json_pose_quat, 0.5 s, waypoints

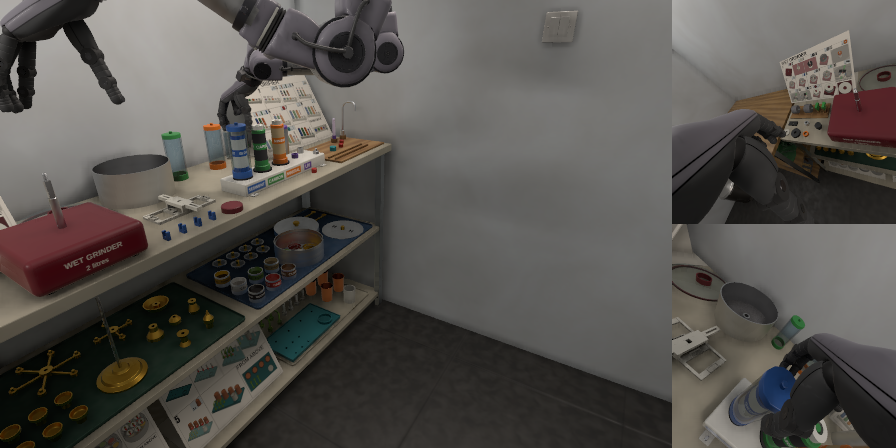R 380 -325 1013, -2 -1 -100, 79 -61 -1, 64, tips 17 8 124, 24 87 125, 5 86 126, -12 42 58, -27 39 53. L 553 285 1184, 0 0 -100, -100 0 0, 96, tips 15 12 123, 26 -105 124, 5 -106 125, -16 -106 122, -40 -102 103. Base. Camera 301 899 1252, -15 -89 -42, -98 17 -3
{"right": {"position": [0.380, -0.325, 1.013], "rotation": [0.000, -0.898, -0.439, 0.009], "gripper": 0.064, "thumb": [0.017, 0.008, 0.124], "index": [0.024, 0.087, 0.125], "middle": [0.005, 0.086, 0.126], "ring": [-0.012, 0.042, 0.058], "little": [-0.027, 0.039, 0.053]}, "left": {"position": [0.553, 0.285, 1.184], "rotation": [0.001, 0.707, -0.707, 0.000], "gripper": 0.096, "thumb": [0.015, 0.012, 0.123], "index": [0.026, -0.105, 0.124], "middle": [0.005, -0.106, 0.125], "ring": [-0.016, -0.106, 0.122], "little": [-0.040, -0.102, 0.103]}, "base": [0.000, 0.000, 0.000]}

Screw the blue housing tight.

{"right": {"position": [0.380, -0.325, 1.014], "rotation": [-0.003, -0.580, -0.815, 0.003], "gripper": 0.072, "thumb": [0.016, 0.003, 0.124], "index": [0.025, 0.090, 0.125], "middle": [0.005, 0.089, 0.125], "ring": [-0.012, 0.040, 0.065], "little": [-0.027, 0.037, 0.059]}, "left": {"position": [0.553, 0.286, 1.185], "rotation": [0.000, 0.707, -0.707, 0.000]}}
